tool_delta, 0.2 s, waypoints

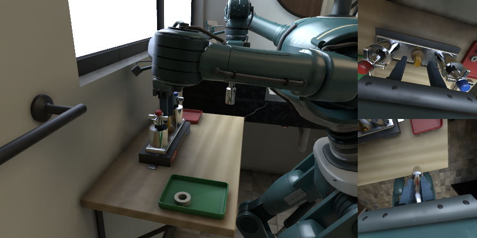R 175 208 846, 0 100 0, 24 0 97, 18. L -31 293 734, 1 100 -1, 25 0 97, 48. Base. Camera 392, 0 38 92, 100 -1 0

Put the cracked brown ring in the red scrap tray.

R500500500500500500482 L501499528500500500500 B500500500
